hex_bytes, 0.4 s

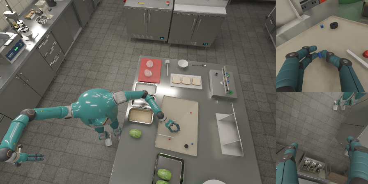R -761 1096 149, 0 100 0, 96 0 29, 126, tips 0 -75 146, 12 74 147, -12 74 147. L 351 1502 479, 71 49 -50, -68 31 -66, 9, tips 0 7 144, 12 -21 146, -12 -18 150. Base. Camera 1540, -2 85 53, 100 3 0

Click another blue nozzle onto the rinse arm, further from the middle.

8008008008008008000008008008008008008008008008007D5817817800800800FFF800800800800800800800800800800800800
